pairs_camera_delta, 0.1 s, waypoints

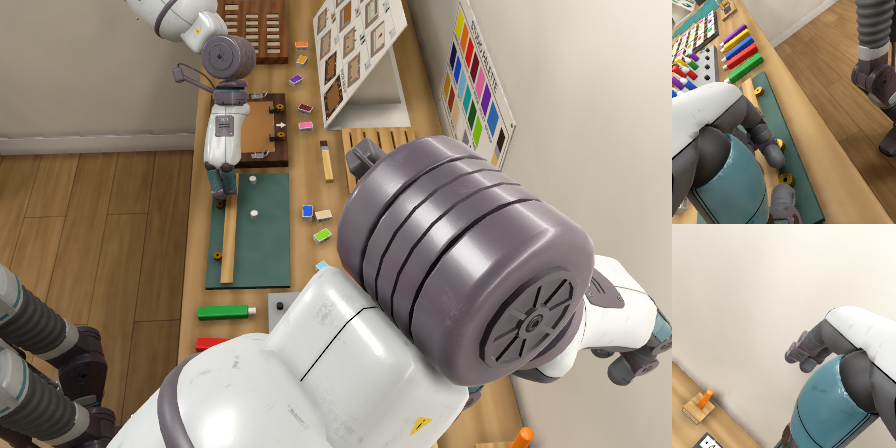R 146 114 497, -4 64 76, 94 -24 25, 119, tips 21 -14 152, 30 130 154, 6 130 155. L -220 -74 1321, -3 66 75, -5 -75 65, 9, tips 24 -38 133, 26 -79 135, 8 -54 93. Base. Camera 988, 4 -64 -76

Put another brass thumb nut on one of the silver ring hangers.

R: position x=+0 y=+0 z=+0 rotation rx=+0.1 ry=+0.0 rz=+0.0 | L: position x=+0 y=+5 z=+5 grip=-1 thumb thumb_x=-1 thumb_y=+0 thumb_z=+0 index index_x=+0 index_y=+0 index_z=+0 middle middle_x=+1 middle_y=+0 middle_z=+0 | base forward=+0 left=+0 turn_left=+0.0
